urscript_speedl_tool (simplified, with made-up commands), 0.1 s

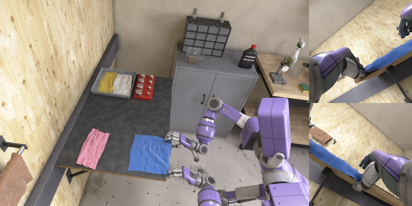R 180 1076 795, -95 31 9, -31 -95 3, 58, tips 15 10 124, 21 83 125, 4 83 125, -12 83 122. L 181 1077 595, -94 31 10, 31 95 -3, 0, tips 15 -38 126, 22 -50 125, 4 -51 126, -12 -47 122. Base. Camera 1980, 6 69 72, 100 -9 0

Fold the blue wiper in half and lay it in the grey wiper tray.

right: speedl(in_tool([0.002, 0.001, -0.023, 0.00, 0.00, 0.00]), a=5)
right: rq_move(101)
right: set_thumb([0.000, 0.000, 0.000])
right: set_index([0.000, 0.000, 0.000])
right: set_middle([0.000, 0.000, 0.000])
right: set_ring([0.000, 0.000, 0.000])
left: speedl(in_tool([0.000, 0.000, 0.000, 0.00, 0.00, 0.00]), a=5)
left: rq_move(255)
left: set_thumb([0.000, 0.000, 0.000])
left: set_index([0.000, 0.000, 0.000])
left: set_middle([0.000, 0.000, 0.000])
left: set_ring([0.000, 0.000, 0.000])
set_base([0.000, 0.000, 0.00])
